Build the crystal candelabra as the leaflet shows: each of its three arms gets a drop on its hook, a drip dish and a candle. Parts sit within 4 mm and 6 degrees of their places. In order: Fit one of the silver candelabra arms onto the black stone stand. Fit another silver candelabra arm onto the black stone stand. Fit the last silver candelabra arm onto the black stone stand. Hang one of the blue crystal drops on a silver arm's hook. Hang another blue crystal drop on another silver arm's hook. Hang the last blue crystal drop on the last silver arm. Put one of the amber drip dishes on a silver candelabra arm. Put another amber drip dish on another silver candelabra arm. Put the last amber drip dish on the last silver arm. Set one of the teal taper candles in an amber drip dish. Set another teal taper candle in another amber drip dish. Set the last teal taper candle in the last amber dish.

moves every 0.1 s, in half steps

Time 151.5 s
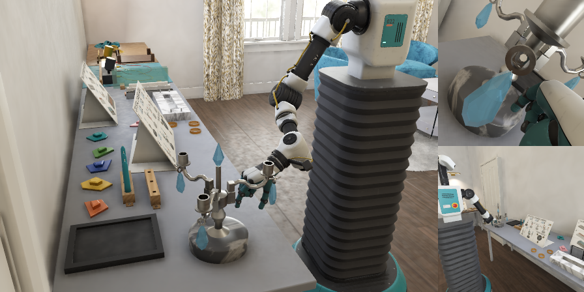C524 R524656494473594482415468459047t515504624i515589625m506543574r490540566l479539559e562603592

hold
B500500498
B498499491
B496498481
B493497471
B492496461
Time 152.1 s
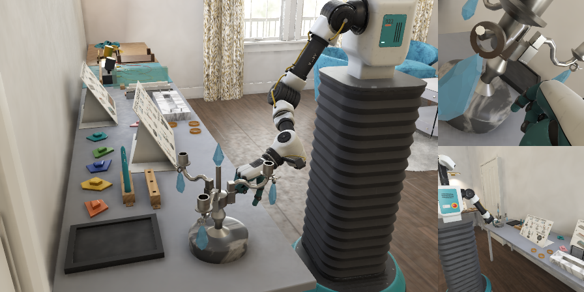C524 R519656499472594483414467462047t515504624i515589625m506543574r490540566l479539559e561603598

R500496503 B489494451
B488494443
B486493435
B485493429
B483492424
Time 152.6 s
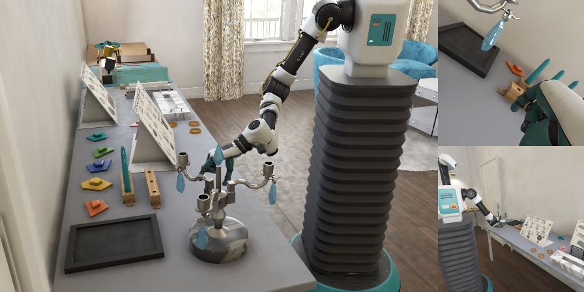C524 R493656536469594490407467481047t515504624i515589625m506543574r490540566l479539559e556603622

B482492419
B482492417
B481492414
B481492415
B481492416
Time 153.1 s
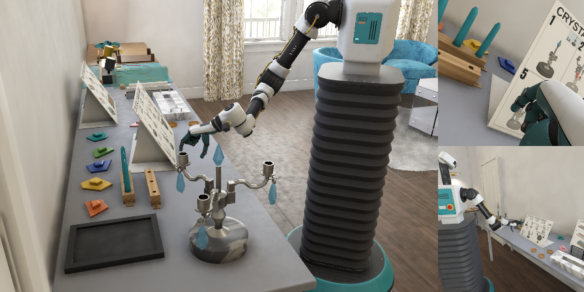C524 R474656589467595498406468507047t515504624i515589625m506543574r490540566l479539559e558603658

B482492418
B483493421
B484493426
B485493432
B487494439
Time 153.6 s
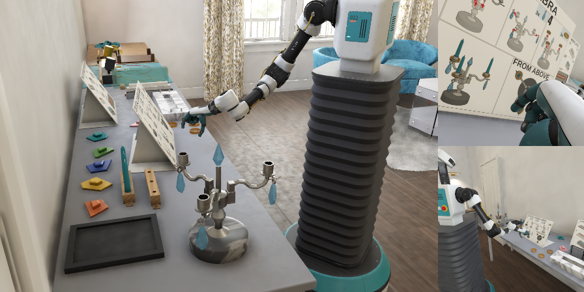C524 R470656647468594507411467533047t515504624i515589625m506543574r490540566l479539559e569603689

B489495447
B491496456
B492496465
B494497474
B497498485
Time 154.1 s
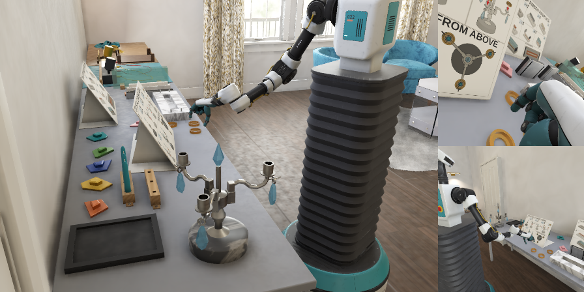C524 R475656682470594513418467548047t515504624i515589625m506543574r490540566l479539559e579603704

hold
hold
R499498496500500500500
hold
hold
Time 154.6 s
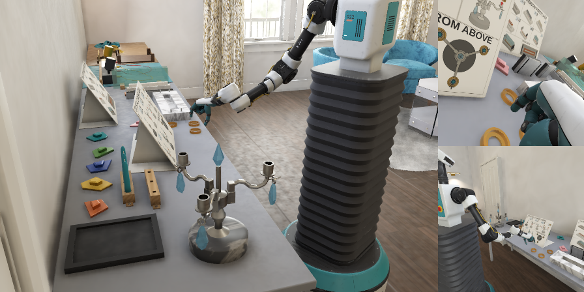C524 R475656683470594513419467548047t515504624i515589625m506543574r490540566l479539559e579603705

hold
R499500504494506501500
R495502509486512500500
R492504514478518500500
R491506516476522500500
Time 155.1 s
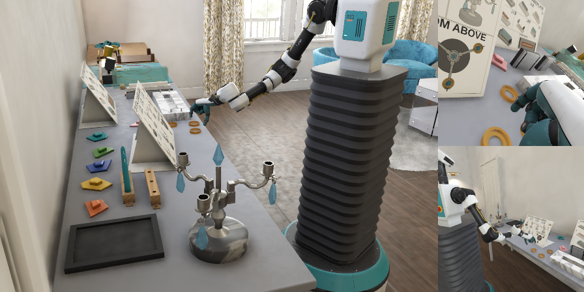C524 R475657685470595509421470554047t515504624i515589625m506543574r490540566l479539559e578602706

R489506518474524501500
R489504518474524501500
R489502518474524501500
R491506518474524501500
R493512519474524501500
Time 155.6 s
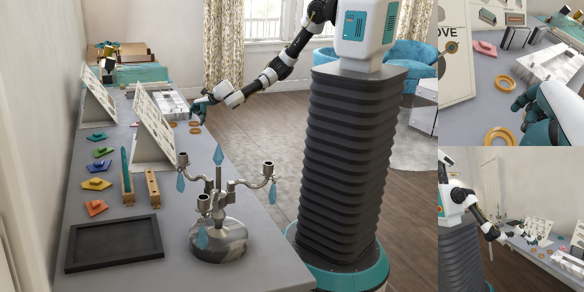C524 R471659689470595491436487576047t515504624i515589625m506543574r490540566l479539559e574599708

R499520518476522500500
R501524516480520500500
R502526512484516499500
R501516506
hold
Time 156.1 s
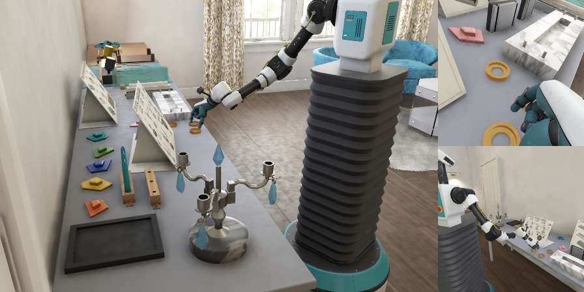C524 R471665693468593480448500586047t515504624i515589625m506543574r490540566l479539559e573598708

hold
hold
hold
R502506498
R502516498
R501526496
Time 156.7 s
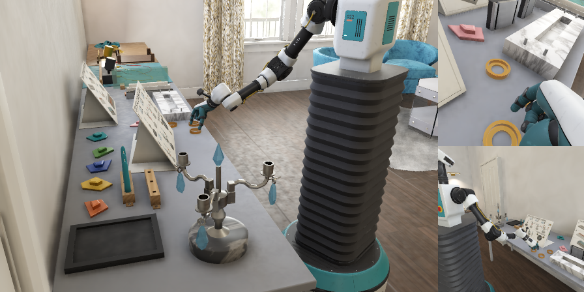C524 R471667693468593481448500585047t515504624i515589625m506543574r490540566l479539559e573599706

R501530496
R502526498
R502520498t500506500i500495500
R502512498500500502500
R502506498i500495500
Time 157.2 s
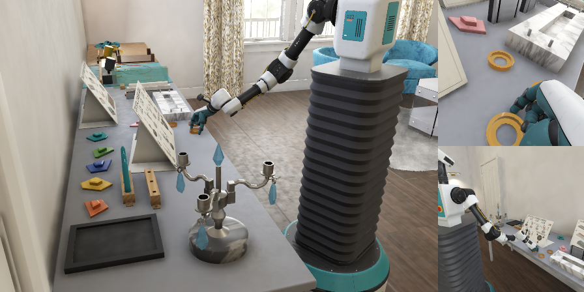C524 R471673692468593481448500585042t515507624i515585625m506543574r490540566l479539559e573601702

Rt500505500i500495500
Rt500505500i500495500
Ri500495500
Rt500505500i500495500
Rt500505500i500495500
R502502500i500495500
Rt499500500i500499500
Rt499506500i500494500m500500499r500500499
Rt500512500i501489499m500500497r500500497l500500497
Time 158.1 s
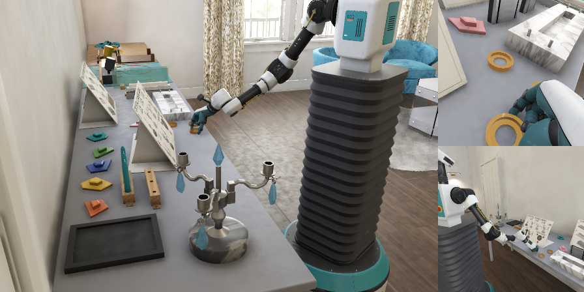C524 R471673692467593481448499585036t516510624i515580625m506543574r490540566l479539559e573601701

Rt500516499i501485498
Rm500500497r500500497
Rt500516498i501485498m500500497r500500497l501501498
Rm500500497l501501498
R502490500m500500497r500500497l501501498
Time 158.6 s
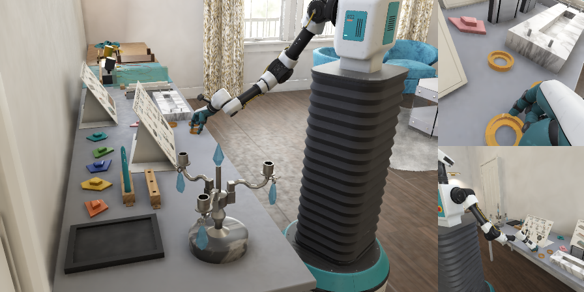C524 R471673692467593480448500585034t516512624i515578625m506543569r491540561l479540555e573601702

R502466500t500516498m500500497r500500497l500500498
R499440496
R498424488m500500497r499501497l500500498
R495418474500502500500
R491414463500504500500
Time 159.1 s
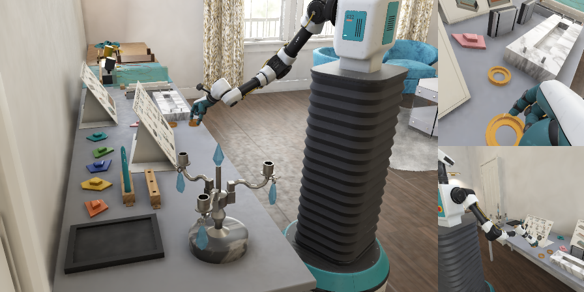C524 R470658690467593481449499586033t515513624i515578625m506544565r490541557l479541552e572598709

R488418457m500501498r500501499l500501499
R489430461502504500500
R493452473
R498476486r500501499l500501499
R501490496
